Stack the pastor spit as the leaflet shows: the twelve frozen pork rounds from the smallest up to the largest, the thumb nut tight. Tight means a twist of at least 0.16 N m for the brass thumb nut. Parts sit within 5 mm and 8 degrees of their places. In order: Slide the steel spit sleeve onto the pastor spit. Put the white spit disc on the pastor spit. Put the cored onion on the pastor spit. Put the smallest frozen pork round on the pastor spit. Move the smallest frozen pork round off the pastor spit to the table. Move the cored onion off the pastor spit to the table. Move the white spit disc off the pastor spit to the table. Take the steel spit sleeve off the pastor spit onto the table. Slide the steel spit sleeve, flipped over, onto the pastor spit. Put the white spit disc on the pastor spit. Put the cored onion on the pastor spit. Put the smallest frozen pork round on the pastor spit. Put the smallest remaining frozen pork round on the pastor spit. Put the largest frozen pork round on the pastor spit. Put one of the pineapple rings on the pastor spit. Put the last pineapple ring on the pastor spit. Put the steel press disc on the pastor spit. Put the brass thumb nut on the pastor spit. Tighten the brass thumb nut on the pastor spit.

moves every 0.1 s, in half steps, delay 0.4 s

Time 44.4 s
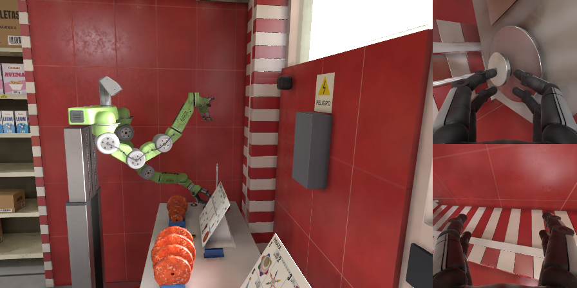C509 R488519717535526590509403524126t518426647i518574647m482574647r482426647e423563639 L485695761578562488439579511028t519522646i518478646m482478647r482522647e376630727

L475448421521526503500t500515500i500484500m500484500r500515500
L479452402524528503500
L484458392522528505500
L486466388522528505500
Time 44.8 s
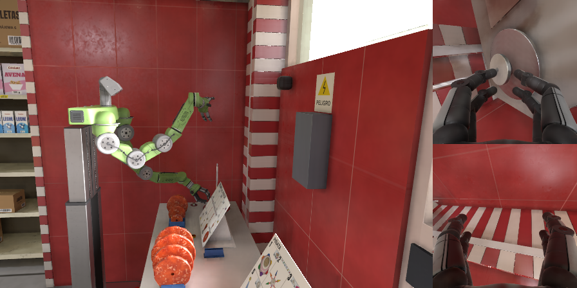C509 R488519717535526590509403524126t518426647i518574647m482574647r482426647e423563639 L483692760577563488439578514028t519522646i518478646m482478647r482523647e373631724

L485472387521528503500
L482474387520526504500
L479476386520526504500
L477480388518526503500
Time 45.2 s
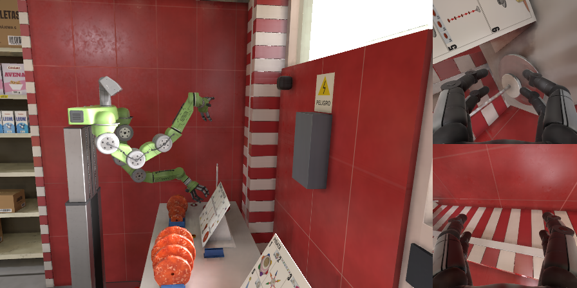C509 R488519717535526590509403524126t518426647i518574647m482574647r482426647e423563639 L478682740572568484442571540060t519538646i518462646m482462647r482537647e364632715

L473484389518524503500
L470486389518524503500
L467486388518524503500
L466490390518524506500
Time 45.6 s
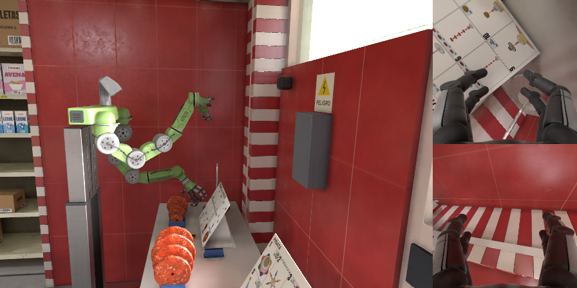C509 R488519717535526590509403524126t518426647i518574647m482574647r482426647e423563639 L474676717566573482449561561061t519538646i518462646m482462647r482538647e357632708

L464492391518524506500
L461494393517524504500
L459496393518524503500
L454500394520524504500
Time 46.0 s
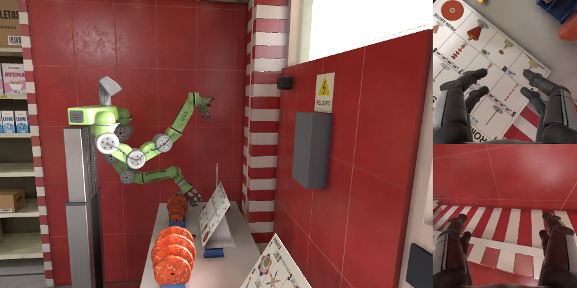C509 R488519717535526590509403524126t518426647i518574647m482574647r482426647e423563639 L468674693561577482460550577061t519538646i518462646m482462647r482538647e352631706

L450502395518524506500
L448504397518524506500
L447510398520524504500
L445516399520526504500
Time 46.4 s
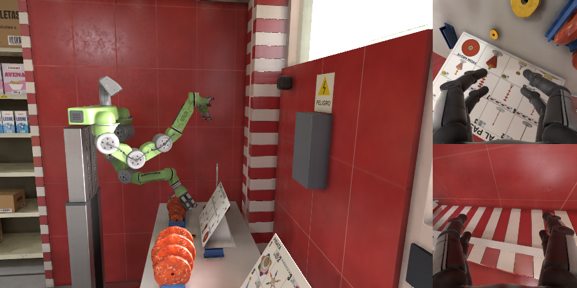C509 R488519717535526590509403524126t518426647i518574647m482574647r482426647e423563639 L460672670556581484473537589061t519538646i518462646m482462647r482538647e352630704

L444522403520526504500
L443530409520526504500
L451540421518524506500
L464548439518522506500
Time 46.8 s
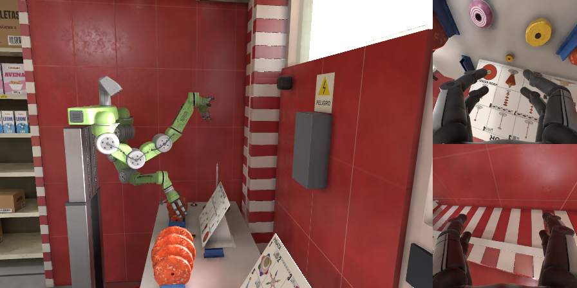C509 R488519717535526590509403524126t518426647i518574647m482574647r482426647e423563639 L449674648551585487488522597061t519538646i518462646m482462647r482538647e354629700

L479544463514518504500
L492532481507512502500
L498518494501506502500
L498508501
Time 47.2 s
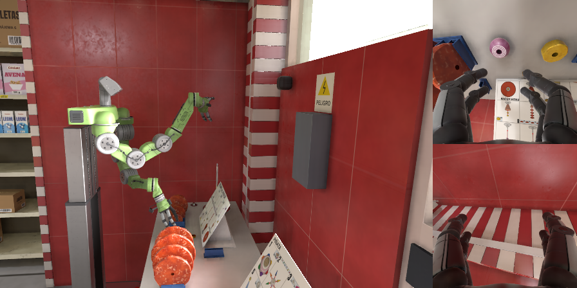C509 R488519717535526590509403524126t518426647i518574647m482574647r482426647e423563639 L438681629546588491505507600061t519538646i518462646m482462647r482538647e358629693

hold
L500498500500500500500
hold
hold
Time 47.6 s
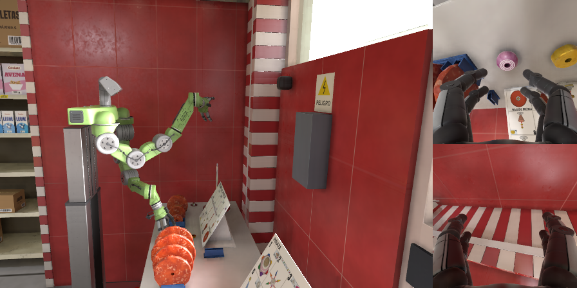C509 R488519717535526590509403524126t518426647i518574647m482574647r482426647e423563639 L435688624544590494515500599061t519538646i518462646m482462647r482538647e360629688

hold
hold
L498500501
hold
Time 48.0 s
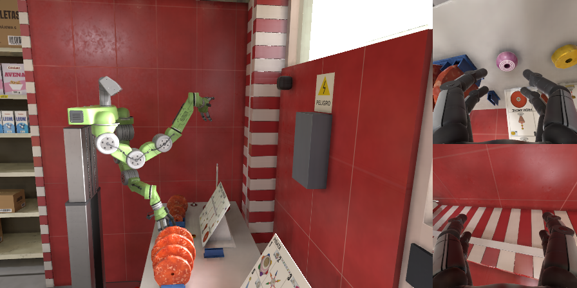C509 R488519717535526590509403524126t518426647i518574647m482574647r482426647e423563639 L436688624544590493515500599061t519538646i518462646m482462647r482538647e360629688

L498500501
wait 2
L501512502
L504528502
L507544505
L507556508
L508552506500500500500
